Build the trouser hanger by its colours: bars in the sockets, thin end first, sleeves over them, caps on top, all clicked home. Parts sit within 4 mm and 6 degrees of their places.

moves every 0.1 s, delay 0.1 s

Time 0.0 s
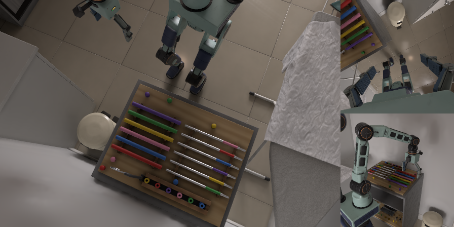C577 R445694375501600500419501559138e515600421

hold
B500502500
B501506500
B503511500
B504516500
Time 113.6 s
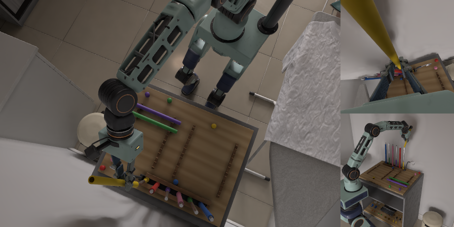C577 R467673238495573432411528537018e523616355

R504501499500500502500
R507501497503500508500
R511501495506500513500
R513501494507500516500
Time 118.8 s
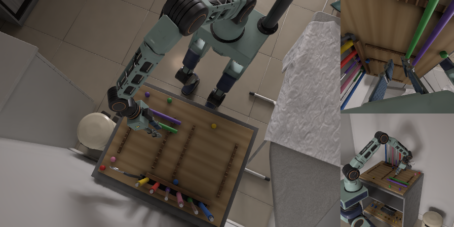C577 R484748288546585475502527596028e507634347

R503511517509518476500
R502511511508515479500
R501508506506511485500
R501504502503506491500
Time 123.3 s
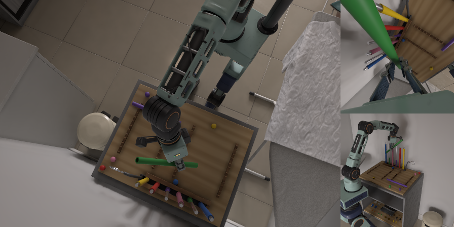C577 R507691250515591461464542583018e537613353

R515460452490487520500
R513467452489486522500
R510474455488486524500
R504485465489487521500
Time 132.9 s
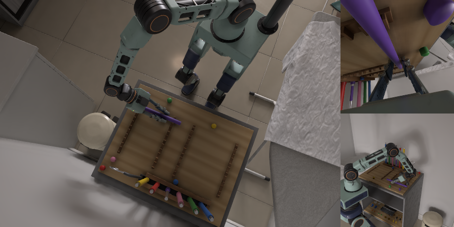C577 R490765307570565470539500592028e485652360

hold
hold
hold
R500500500500500500495
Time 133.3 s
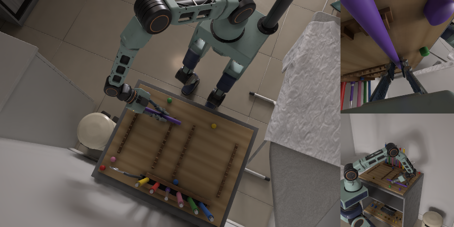C577 R490765307570564470539500592018e485652360

hold
hold
R500491500
R500480499499499502500
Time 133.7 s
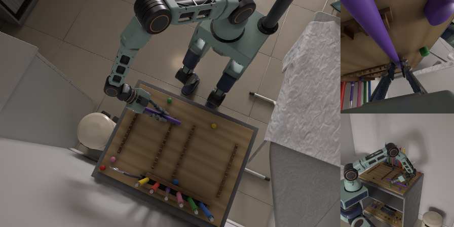C577 R490765307570564470539500592018e485652360

R500467495496494509500
R500457490493489516500
R502450482491487520500
R503446473490487521500
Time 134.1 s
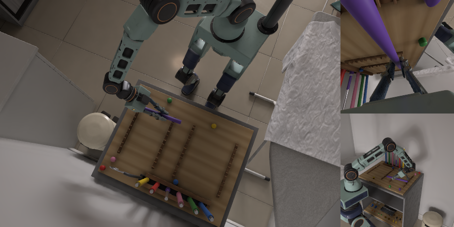C577 R490752305564572472530511595018e493638362

R502445467490487520500
R502446464491488519500
R502448463492489517500
R503449461492489516500
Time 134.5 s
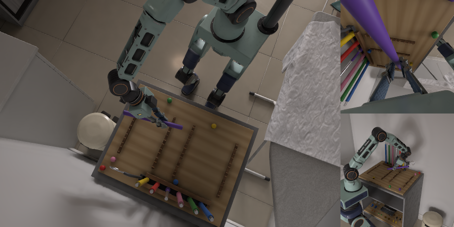C577 R491728291545585471505530595018e510620363

R503450459492490516500
R502451458492490516500
R502450457492490517500
R502452456492490517500
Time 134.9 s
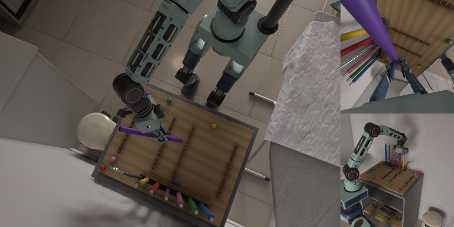C577 R492706274528590467481539590018e522613363

R502453455491490517500
R500455454491489518500
R499457452490488520500
R499461451489487521500
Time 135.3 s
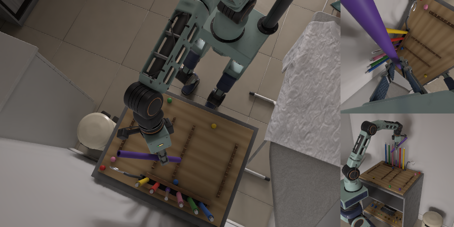C577 R493685254510590459456541580018e529612359

R498469453488486523500
R496477456488485524500
R495488468490488520500
R496497481492492514500
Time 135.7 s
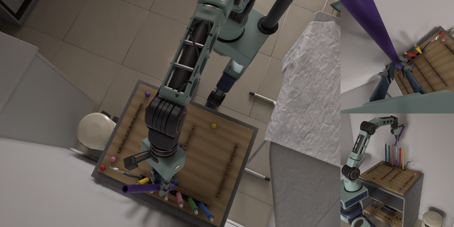C577 R492671234491583444428533561018e532614353

R497501493496496507500
R499501499
hold
hold
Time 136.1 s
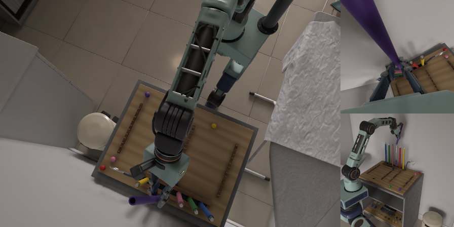C577 R491670228485577438420527553018e533613353

hold
R500504501
R499506500
R499506500
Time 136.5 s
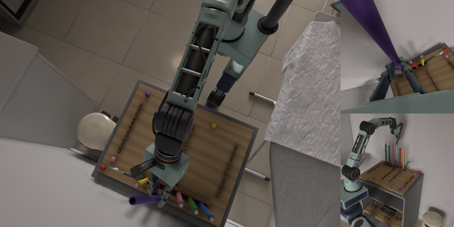C577 R491671229485577438420527553018e533613353

R500506500
R502504500
R503503499
R503502499
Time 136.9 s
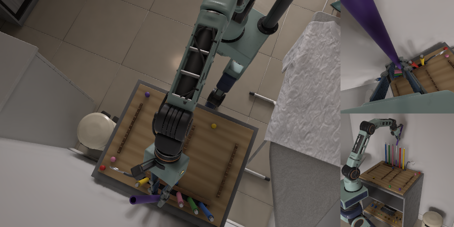C577 R491673228485577438420527553018e533613353

R503502498500500501500
R507501497503499507500
R512501495506499513500
R513502494507500516500
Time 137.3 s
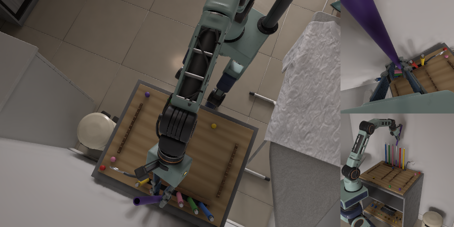C577 R492674228482577439418522553018e535613352

R512503495507501516500
R507502497504500510500
hold
hold
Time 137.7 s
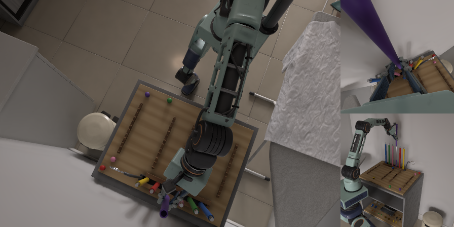C577 R497675226465577446416500554018e544614347

hold
hold
hold
R500500500
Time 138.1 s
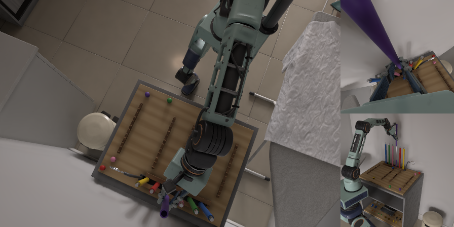C577 R497675226465577446416500554018e544614348

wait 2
R500507500
R500517500
R500530500
R500539500
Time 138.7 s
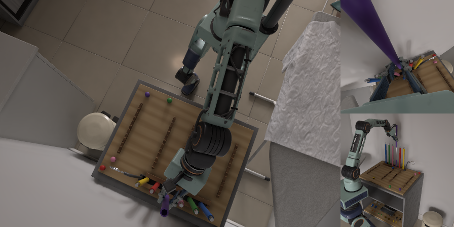C577 R497680226465577446416500554018e544614347

R500545500
R501546500
R500545500
R500546500
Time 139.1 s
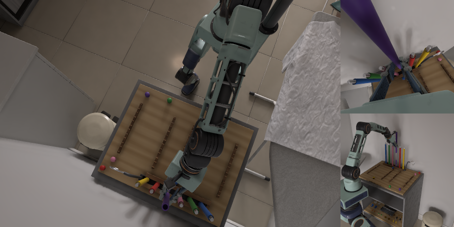C577 R497699226465577446416500554018e545617343

R501545500
R501545501
R501546501
R500545500
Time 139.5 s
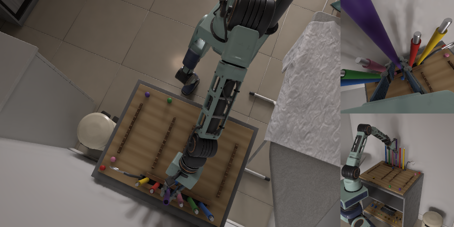C577 R497719226465577446416500554018e546622336

R500542500
R500537500
R501527501
R501517501
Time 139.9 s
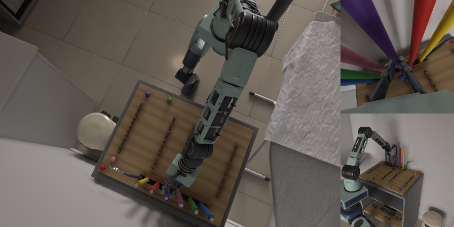C577 R496737226465577446416500554018e548630328

R501509500
R500506500
hold
hold
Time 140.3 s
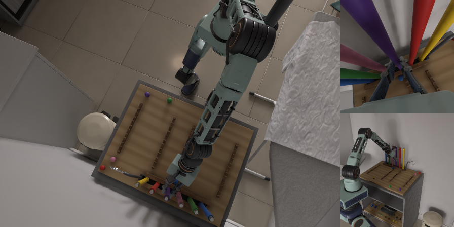C577 R496740226465576446416500554018e549633326

hold
R501502500501501500510
hold
hold
R499499500
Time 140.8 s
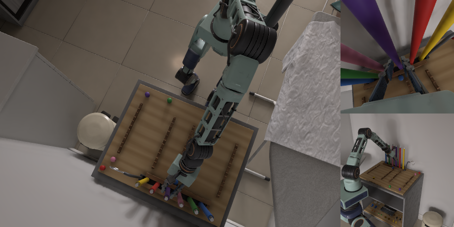C577 R497741226464577447417500555028e550633326

R502499504
R507499511
R514499520500502499500
R518501528501506498500
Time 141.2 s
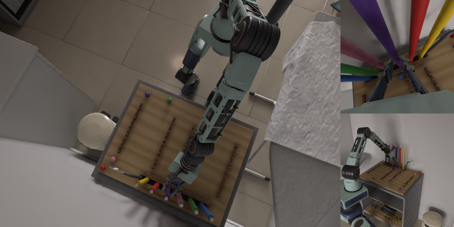C577 R499741229465577447417500555028e551631327

R524502535502512497505
R531503544503519496500
R536503549503522495500e550491516
R538505551503521495500
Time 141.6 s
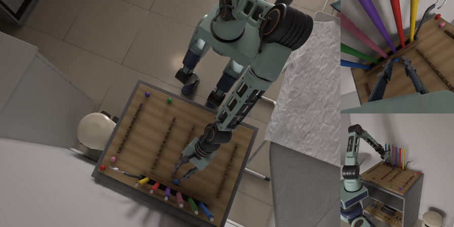C577 R511742246459580457430503572033e568626331

R538506552504519496500
R540507552504517496500
R541507552503517496500
R540509552503518496500
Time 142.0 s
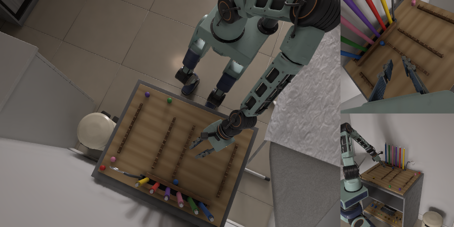C577 R528744269455585472452504588033e586623341

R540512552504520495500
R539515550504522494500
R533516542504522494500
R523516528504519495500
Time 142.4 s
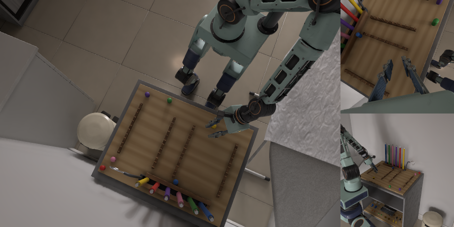C577 R544750291456589489481503598033e598621350

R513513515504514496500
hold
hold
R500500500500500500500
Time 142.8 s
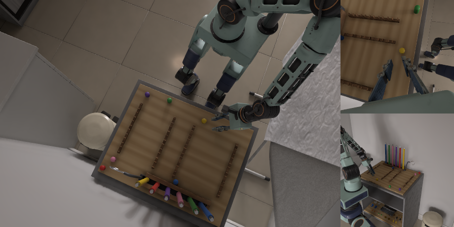C577 R549754297458591500497499600033e600623349

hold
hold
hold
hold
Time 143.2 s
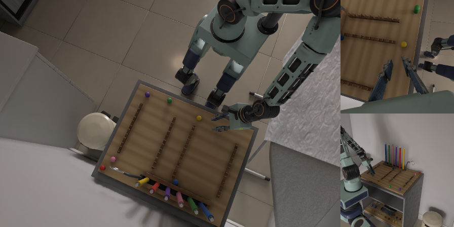C577 R549754297458591499497499600033e600623349

R496497505500506500500
R488495512500513500500
R474495518500521500500
R463496519500526500500
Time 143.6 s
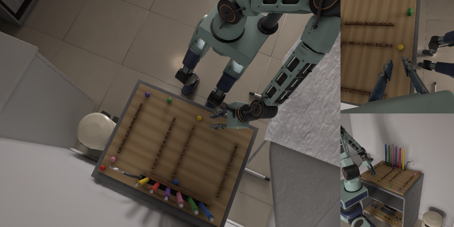C577 R546752300459591505510499599033e600623349

R468502514500523500500
R480508508500516501500
R492507503500508501500
R497502501
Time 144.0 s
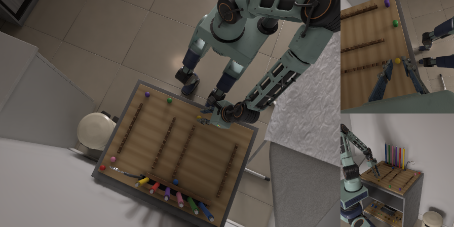C577 R534754305461591517539499592033e595625342

hold
hold
hold
R498503500
R496507501
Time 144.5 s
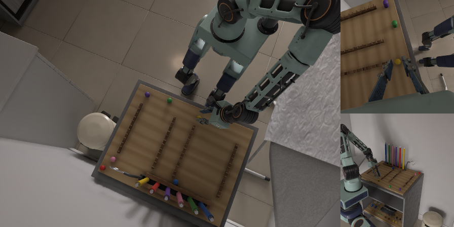C577 R534754305462591517540500592033e595626342

R495511501
R496514501
R498517500
R500517500
